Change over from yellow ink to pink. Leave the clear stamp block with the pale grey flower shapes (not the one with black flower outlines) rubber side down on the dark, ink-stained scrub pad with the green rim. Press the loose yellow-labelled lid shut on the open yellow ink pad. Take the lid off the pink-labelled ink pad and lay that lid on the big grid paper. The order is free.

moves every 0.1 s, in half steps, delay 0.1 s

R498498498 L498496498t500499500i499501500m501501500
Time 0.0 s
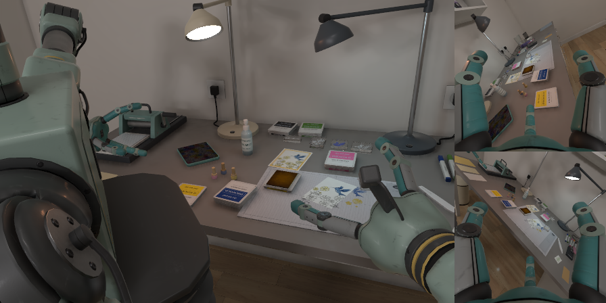C525 R538569353484518597599500516142t500418647i571541647m429541647e514604256 L430585466598510484483504401142t500582647i571459647m429459647e396513478

L498496498506504494500t500491500i492505500m508505500
L498496498518510486500t500488500i490506500m510506500
L498496498530516476500t500489500i490506500m510506500
L498496500542522468500t500498501i497501501m503501501
L498498500552526460500t500491502i486508503m514508503
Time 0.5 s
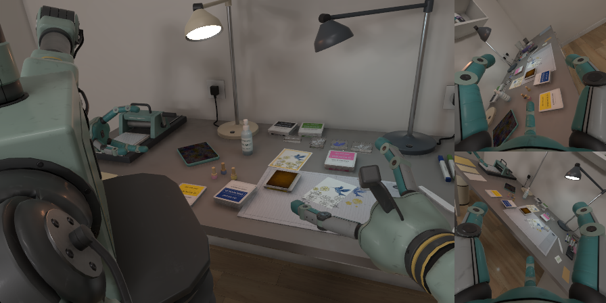C525 R538569354484518597599500516142t500418647i571541647m429541647e514604256 L430585466597501476476523406124t500571647i560465647m440465647e392516478

L500498502560530452500t500501500i498501500m502501500
R500498496 L500502502566532448500t500500499
L502506504570532443500t500502499i503499499m497499499
L504510504572530441500t500489500i488507500m512507500
L508512504570528439500t500499499i501499499m499499499
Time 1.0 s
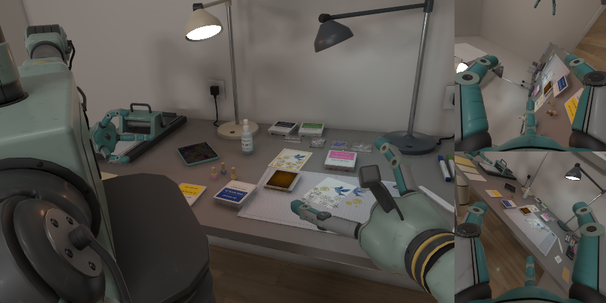C525 R538569353484518597599500516142t500418647i571541647m429541647e514604255 L430585466587484454475566429113t500567647i555469648m445469648e384526478

L510514504570528439500t500501499i504498499m496498499
L514516504570526439500
L516516504570526437500
L518518504570526437500
L522520502568526437500
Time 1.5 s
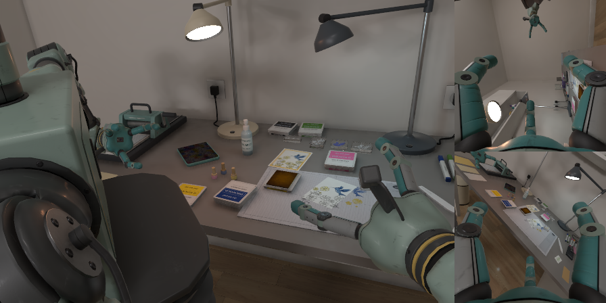C525 R538569353484518597599500516142t500418647i571541647m429541647e514604255 L432589467568479429501596472119t500568646i559467647m442467647e383538479

L524520502568526437500
L526520502568528437500
L528518504568530437500
L530518504568532439500
L532518504568532439500
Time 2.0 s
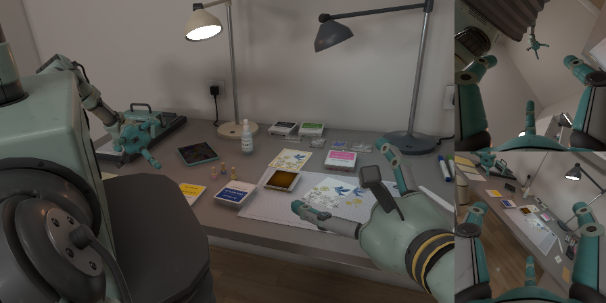C525 R538569353484518597599500516142t500418647i571541647m429541647e514604255 L437594467544492411542590513119t500568646i559467647m441467647e386545480

L532520504570534441500
L532520504570536443500
L532520506570540447500
L532520506570542449500
L532520510572544451500
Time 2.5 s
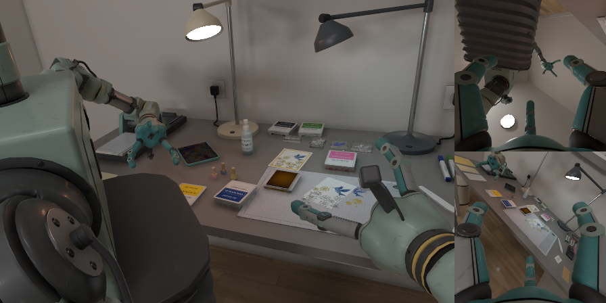C525 R538569353484518597599500516142t500418647i571541647m429541647e513604255 L443599468522523405578555532119t500568646i559467647m441467647e389546481

L530522510572546453500
L528522512572548457500
L526524514570552459500
L526524514570554461500
L526524516568558463500
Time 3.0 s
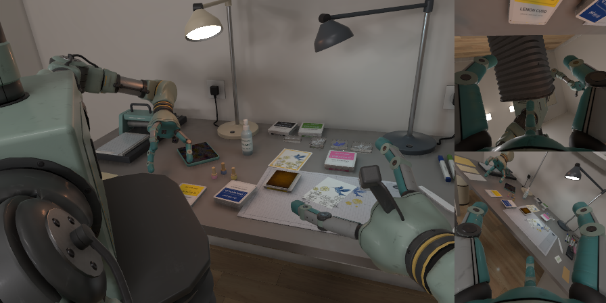C525 R538569353484518597599500516142t500418647i571541647m429541647e513604255 L449606471503566425598511514119t500568646i559467647m441467647e390544481

L524524516568560465500
L522524516566562468500
L520524514564566470500
L522524512560570472500
L522522510558572474500
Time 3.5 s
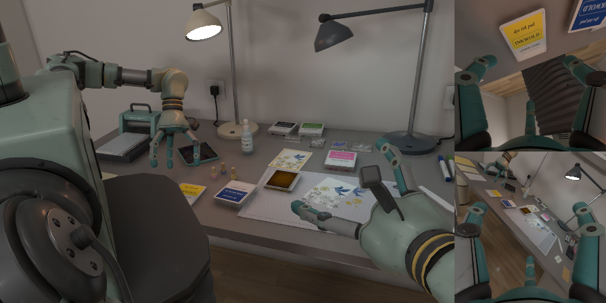C525 R538569353484518597599500516142t500418647i571541647m429541647e513604255 L453612475495590457596493475119t500568646i559467647m441467647e390543481

L526520508556574476500
L526516506554572478500
L528512504548566480500
L526508502542558484500
L522504500534550486500
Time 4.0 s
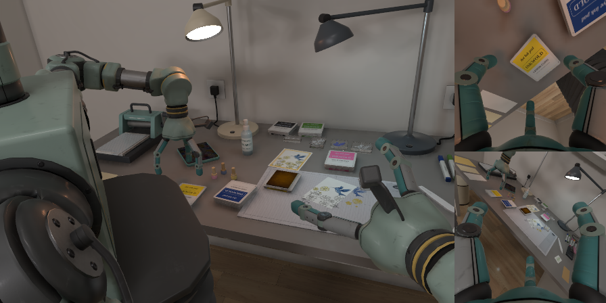C525 R538569353484518597599500516142t500418647i571541647m429541647e514604255 L458616478498600494572497431119t500568646i559467647m441467647e390543482

L516500498524536490500
L510498496514522494500
hold
hold
L498498498
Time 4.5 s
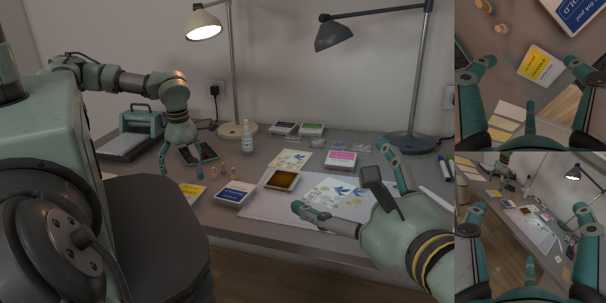C525 R539569353484518597599500516142t500418647i571541647m429541647e513604255 L461617479502600505560502420119t500568646i559467647m441467647e391544482

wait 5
L498496498
L496494496
hold
hold
hold
L500500498
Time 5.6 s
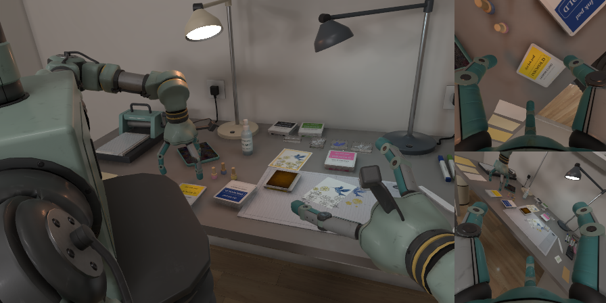C525 R538569353484518597599500516142t500418647i571541647m429541647e513604255 L460617478502600505560502420119t500568646i559467647m441467647e390543482

L500512500
L498526500
L498544500
L498558500
L498562500
L496560500
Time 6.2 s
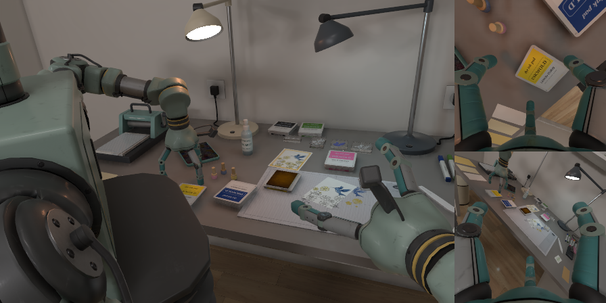C525 R539569353484518597599500516142t500418647i571541647m429541647e514604255 L460625479502600505560502420119t500568646i559467647m441467647e392546482

L496550498
L498540498
L498530498
L500522498
L498518498
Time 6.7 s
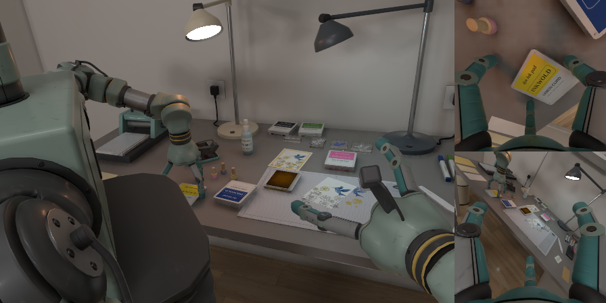C525 R538569353484518597599500516142t500418647i571541647m429541647e514604255 L460634479502600505560502420119t500568646i559467647m441467647e393549482

L498514498
Lm501500500
hold
hold
hold
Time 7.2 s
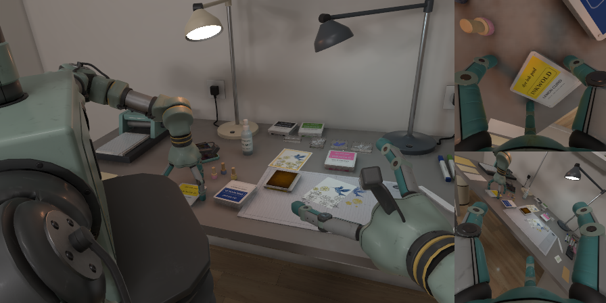C525 R538569353484518597599500516142t500418647i571541647m429541647e513604255 L460634479501600504560502420120t500568646i559467647m441466646e394550482

Lt500495501i497501500m506503501
Lt500488501i490505500m512507501
hold
Lt500488500i492505499
L496512500504500500500m507505501
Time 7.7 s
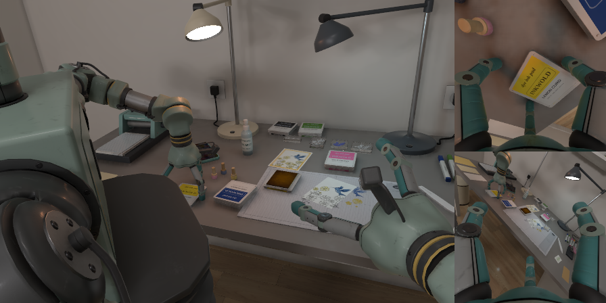C525 R538569353484518597599500516142t500418647i571541647m429541647e514604255 L460634478502600503560502420106t500561646i549472646m445467645e394550482

Li498501500m507505501
Lt500497500
Lt500497501
Lt500496501
Lt500495501
Lt500494501m507505502
Li493504500m510506502
Lt500484500i481511498m522514501
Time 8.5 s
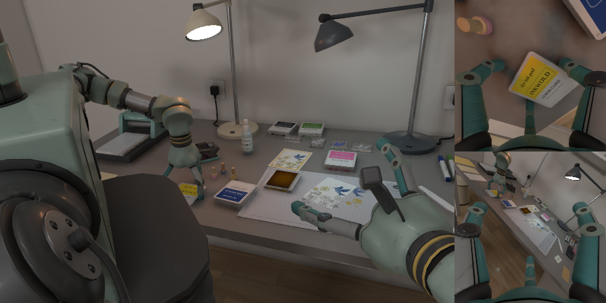C525 R539569353484518597599500516142t500418647i571541647m429541647e514604255 L460634478501600503560502420103t500560646i547473647m445467645e394550482

Lt500474498i470517494m534521497
L498512502t500473497i475515493m535521495
Lt500480498i489506497m526517497
Lt500488499i503498501m515512499
Lt500495500i512493503m506506501
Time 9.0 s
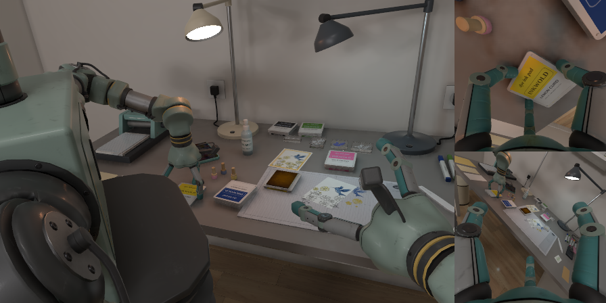C525 R539569353484518597599500516142t500418647i571541647m429541647e514604255 L460634478501600504560502420081t500555646i528484644m451469646e394550482

Lt500496500i512493502m505506501
Lt500497500m504506501
Li505497500m504505501
L498508502i503498500
L498504500t500497501
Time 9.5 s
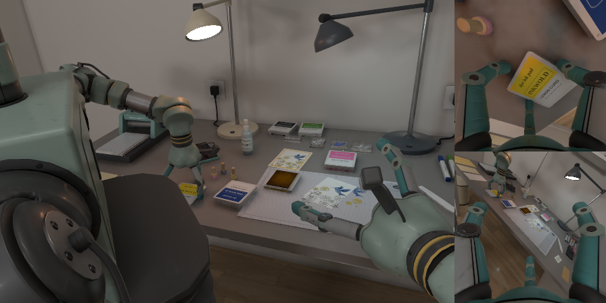C525 R539569353484518597599500516142t500418647i571541647m429541647e514604255 L460634478501600504560503420092t500556646i540477646m450469645e394550482

L498496500
L498488500m504504501
L498478500
L498466500i501499501
L498458498
